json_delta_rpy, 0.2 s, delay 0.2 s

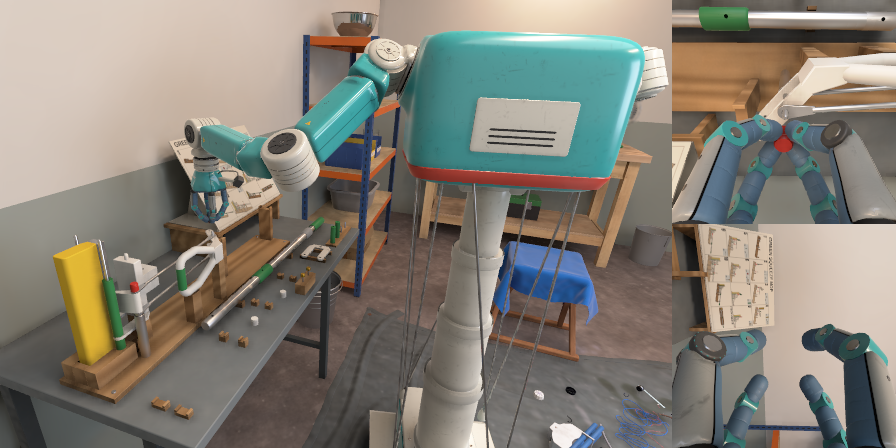R 308 125 433, 3 100 -3, 71 0 70, 42, tips 0 -28 123, 28 0 123, 0 28 123, -28 0 123. L -26 685 218, 1 0 -100, -85 -53 0, 9, tips 0 11 123, 11 0 122, 0 -11 123, -11 0 123. Base. Camera -920 295 584, 93 7 -37, 9 -99 4

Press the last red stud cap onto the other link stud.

{"left": {"position": {"x": 0.0, "y": 0.0, "z": -1.5}, "grip": 0.00, "index": {"index_x": 0.8, "index_y": 1.0, "index_z": 1.2}, "middle": {"middle_x": -1.0, "middle_y": -0.8, "middle_z": 0.5}, "ring": {"ring_x": 0.4, "ring_y": 1.0, "ring_z": -0.2}}}
